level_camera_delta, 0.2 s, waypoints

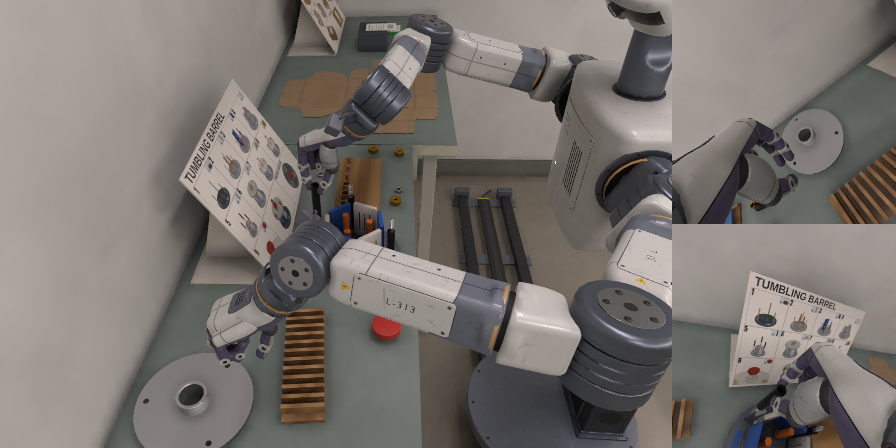R -65 550 784, -13 99 -11, -82 -4 58, 3, tips 15 34 124, 16 59 126, 7 45 62, -10 43 56, -22 42 51. L -153 596 454, 0 100 0, 100 0 -10, 17, tips 15 -31 124, 24 -62 125, 6 -63 125, -10 -40 66, -21 -39 60. Base. Camera 771, -3 63 77, 100 5 0

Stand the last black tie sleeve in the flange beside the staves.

R501518501500500500497t501511497i502489497m500499501r500500500l501500500 L500500500500500500499t500500500i500500500m500501500r500500500l500500499 B500500500
